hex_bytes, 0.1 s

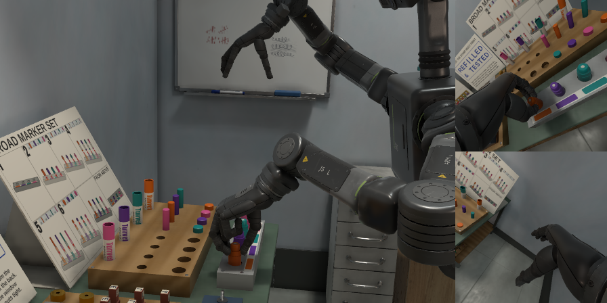R 58 187 1593, 0 100 0, -100 0 8, 96, tips 15 -12 123, 21 106 124, 4 106 125, -13 107 122, -28 104 102. L 27 459 1065, -3 100 1, 99 3 -14, 14, tips 15 -31 124, 24 -60 125, 6 -61 124, -10 -43 56, -22 -42 51. Base. Camera 481, 1 24 97, 100 -3 0

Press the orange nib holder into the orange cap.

8008008008008008000008008008008008008008008008008008008008008008008008097F1800800800FEA7E68A785A81779D82F8047B382D800800800800800800800800800
